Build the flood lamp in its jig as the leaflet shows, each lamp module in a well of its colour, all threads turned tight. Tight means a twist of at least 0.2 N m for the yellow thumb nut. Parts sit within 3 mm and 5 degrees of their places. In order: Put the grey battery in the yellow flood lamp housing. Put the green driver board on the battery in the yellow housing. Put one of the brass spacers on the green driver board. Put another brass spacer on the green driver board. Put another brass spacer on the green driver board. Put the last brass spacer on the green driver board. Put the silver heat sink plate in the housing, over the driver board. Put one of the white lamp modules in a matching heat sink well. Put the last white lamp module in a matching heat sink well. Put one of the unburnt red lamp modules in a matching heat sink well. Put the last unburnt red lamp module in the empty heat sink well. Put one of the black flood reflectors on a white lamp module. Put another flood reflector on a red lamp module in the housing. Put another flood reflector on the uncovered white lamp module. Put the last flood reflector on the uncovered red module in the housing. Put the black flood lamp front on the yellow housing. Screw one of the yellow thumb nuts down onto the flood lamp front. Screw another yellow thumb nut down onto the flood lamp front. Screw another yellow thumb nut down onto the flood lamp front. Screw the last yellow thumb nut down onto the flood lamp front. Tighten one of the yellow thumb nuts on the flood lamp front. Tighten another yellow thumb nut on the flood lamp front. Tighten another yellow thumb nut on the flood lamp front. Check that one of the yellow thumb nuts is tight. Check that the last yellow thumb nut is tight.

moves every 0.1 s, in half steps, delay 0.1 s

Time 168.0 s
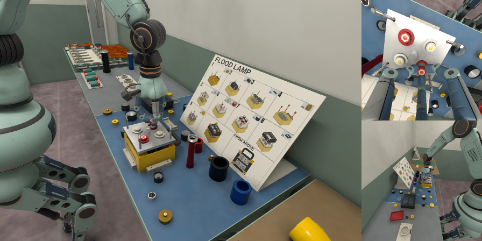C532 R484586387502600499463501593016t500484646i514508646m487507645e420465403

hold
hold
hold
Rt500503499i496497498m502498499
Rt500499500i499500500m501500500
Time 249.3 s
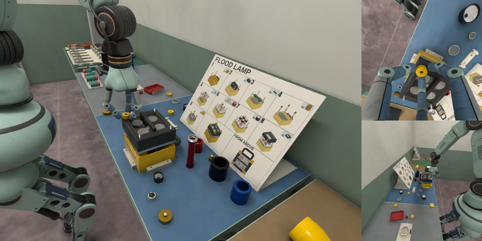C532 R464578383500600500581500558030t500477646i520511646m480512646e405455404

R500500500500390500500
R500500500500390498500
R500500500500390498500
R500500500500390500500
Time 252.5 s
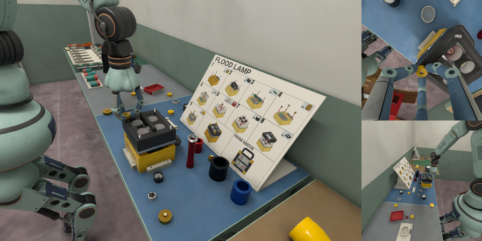C532 R464579383500600500561500421020t500482646i516508646m485509645e406455404

hold
Ri489496495
Rm509493496
hold
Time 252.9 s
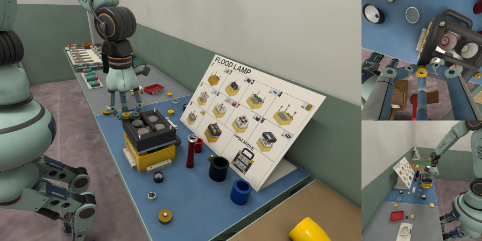C532 R464579383500600500537500407020t500482646i516508646m485509645e405455404

hold
R500498500500544500500
R500498500500588500500
R500498500500602500500
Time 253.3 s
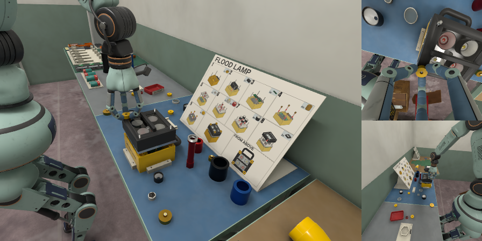C532 R464579383500600500524500403020t500482646i516508646m485509646e405455404

R500498500500596500500
R502498500500560500500
R502498500500520500500
R500498500500504500500m509492494
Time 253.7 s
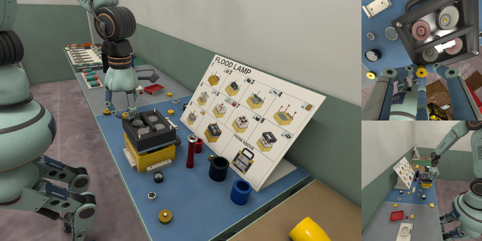C532 R464579383500600500462500408020t500482646i516508646m485509646e405455404

hold
hold
R502498500500544500500
R502498500500588500500
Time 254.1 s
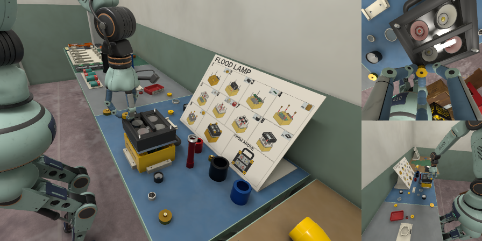C532 R464579383500600500457500410020t500482646i516508646m485509646e405455404

R500498500500602502500
R500498500500598502500
R502498500500562500500
Ri488498495m507490495
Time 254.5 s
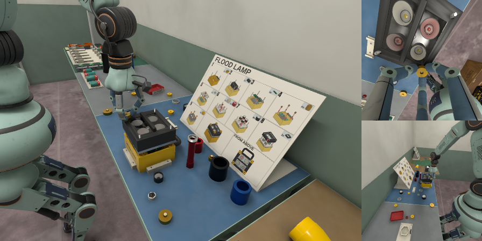C532 R464579383500600500409500460020t500482646i516507646m486511646e406455404

R500498498500504500500
hold
R500498500i488499495m507488495
hold
Rt500506498i491499497m507492496
Rt500502499i497500499m502497499
R500496500t500499500i501500500m499501500
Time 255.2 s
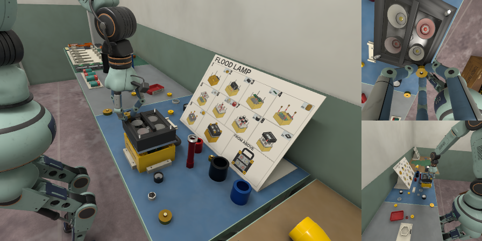C532 R464579383500600500407500463020t500482646i516507646m485511646e406455404

Rt500497500i503502500m497501500
R500496500t500496500i503502500m497501500
R500496500
R500494502i502502500m498501500
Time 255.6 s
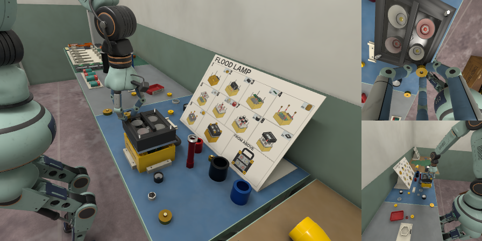C532 R464578383500600500407500463026t500479646i519508646m483512646e405455404

R502480506500496500500t500499500i502502500m497500500
R507466514500486500500t500499500i502503500
R519472537500460500500
R533488562500434500500t500499500m498500500
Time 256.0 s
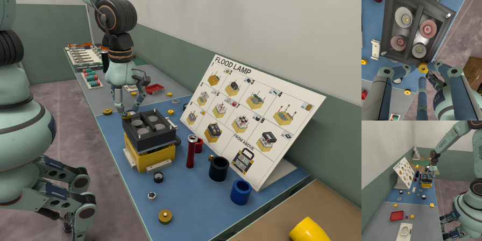C532 R465574384500600500409500459031t500477646i521510646m480513646e403454405

R542498579500420500500
R544500587500414500500
R544500587502410500500
R547502589502404500500
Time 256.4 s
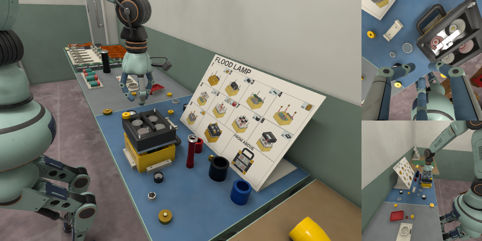C532 R473572400500600499445499416033t500476646i522512646m479513646e406456410

R544508587502404498500
R544516585502402498500
R542528581502402500500
R542544577502402500500
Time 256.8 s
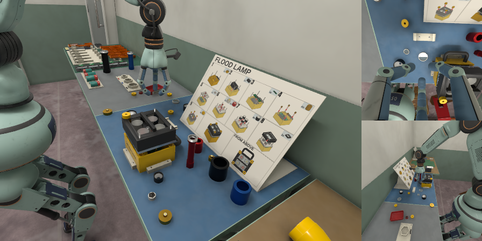C532 R484574419500600499516499401033t500476646i522512646m479513646e413460416

R537558569502406500500
R533568564502410498500
R528574556502416498500
R526576550502424498500
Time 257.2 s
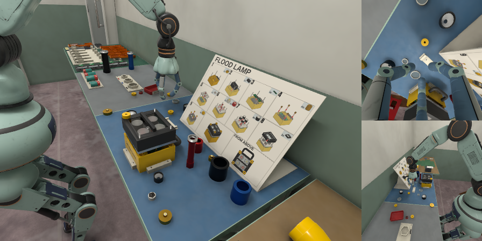C532 R492586435499600500577500436033t500476646i522512646m479513646e424470423

R521566537502446500500
R514554523502468500500
R505532512502486498500
hold
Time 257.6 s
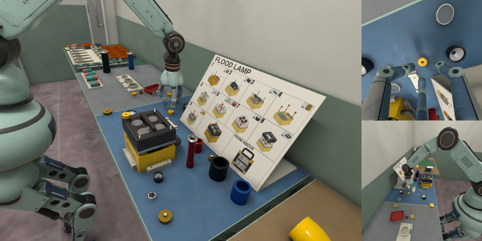C532 R497600444499600500596501474033t500476646i522512646m478513646e433481428

hold
hold
hold
R500516500
